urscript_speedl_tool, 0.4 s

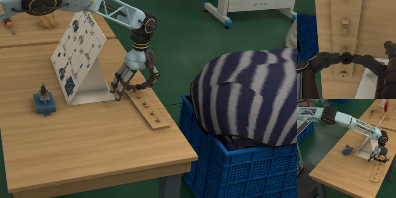R 13 895 1574, 0 100 1, -92 1 -40, 22, tips 0 -24 157, 30 96 176, 0 21 159, -30 96 176. Camera 952, 3 51 86, 100 -6 0

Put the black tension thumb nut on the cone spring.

speedl(in_tool([0.085, 0.156, -0.094, -0.02, 0.00, -0.10]), a=5)
rq_move(243)
set_thumb([0.000, 0.000, 0.000])
set_index([0.000, 0.000, 0.000])
set_middle([0.000, 0.000, 0.000])
set_ring([0.000, 0.000, 0.000])
